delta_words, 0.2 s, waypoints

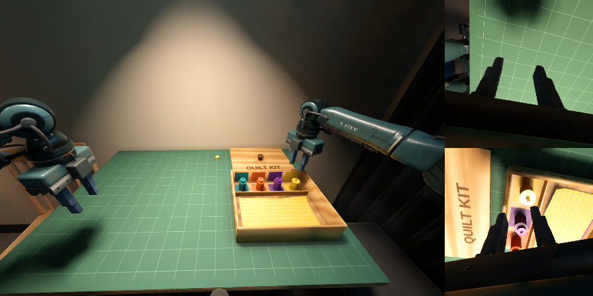R 282 342 450, 1 100 -1, 41 -1 -91, 33. L -340 296 249, 0 100 -1, -3 1 100, 44. Base. Head -1 31. Camera 1262, 0 52 86, 100 0 0

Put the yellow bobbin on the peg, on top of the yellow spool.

R left 5 away 7 cw 14 L right 1 tipaway 0 B499500499
